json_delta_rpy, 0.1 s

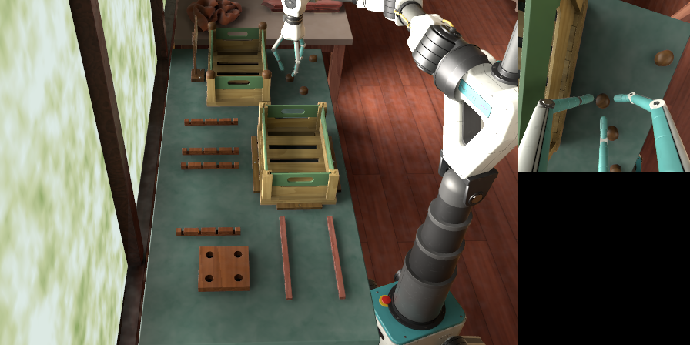R 146 -825 45, -1 0 -100, -83 56 0, 47, tips 0 -30 200, 25 15 199, -26 15 199. Base. Camera 949 829 1328, -27 -65 -71, -93 36 2

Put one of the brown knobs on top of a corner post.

{"arm": {"position": {"x": 0.1, "y": 1.1, "z": -2.0}, "grip": 0.26}}
